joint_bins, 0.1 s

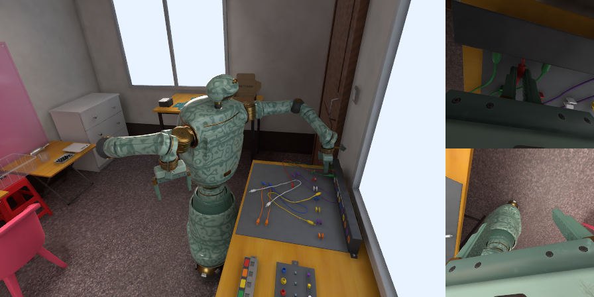R joints 71 109 -38 132 -110 123 -172, 298 -427 259, 0 1 -100, -36 -93 -1, 110. L joints 106 61 -112 89 111 -81 83, 543 416 44, 7 4 -100, 52 -85 0, 12. Torso joints 234. Base. Camera 993 -800 860, -64 60 -48, 70 71 -5

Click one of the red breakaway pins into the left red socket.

128 128 128 128 128 128 128 255 128 128 128 128 128 128 128 0 128 128 128 128
